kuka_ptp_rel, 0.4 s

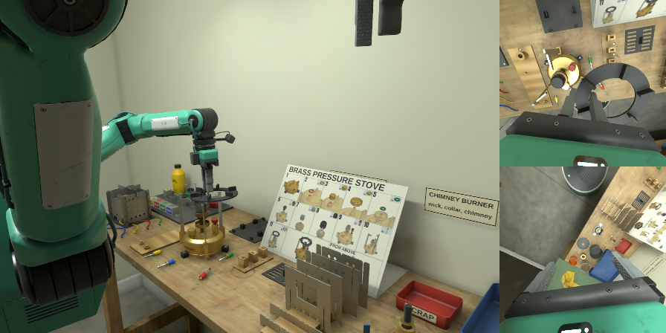R joints 3 147 6 67 -37 115 -149, 402 -533 602, 0 0 -100, 65 76 0, 110. L joints 108 39 -90 110 -72 93 60, 515 137 236, -1 -5 -100, -19 -98 5, 27. Torso joints 604. Base. Camera 36 -802 548, 55 80 -23, 82 -57 -4

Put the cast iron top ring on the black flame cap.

R: PTP_REL {A1 -0.02, A2 -0.05, A3 -0.02, A4 0.06, A5 -0.02, A6 -0.07, A7 0.01}
L: PTP_REL {A1 -1.10, A2 10.41, A3 0.44, A4 -1.59, A5 -1.04, A6 2.90, A7 -19.73}
L: GRIP(0.0)
